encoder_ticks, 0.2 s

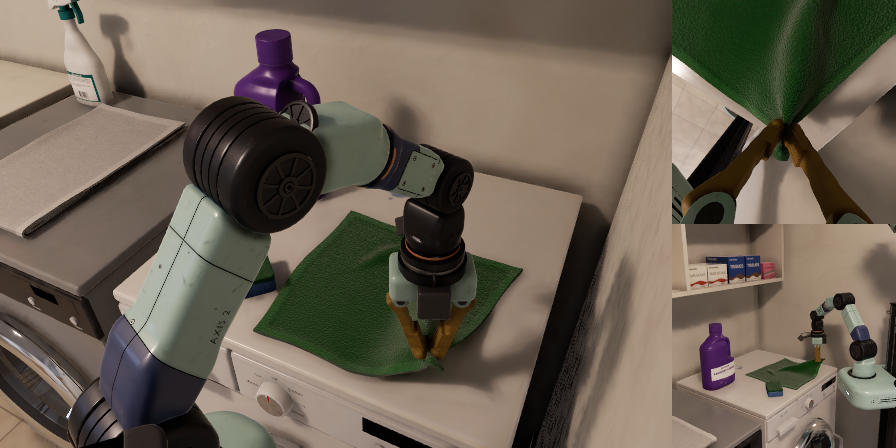R joints 67 27 99 -3 54 -44, 169 -288 72, -4 -2 -100, -37 -93 4, 4. Torso joints 697. Camera -193 -84 567, 76 -21 -61, -30 -95 -4
2814,2354,3169,2010,2667,1550,4,697

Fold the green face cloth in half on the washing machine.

2746,2299,3168,1991,2738,1733,3,696
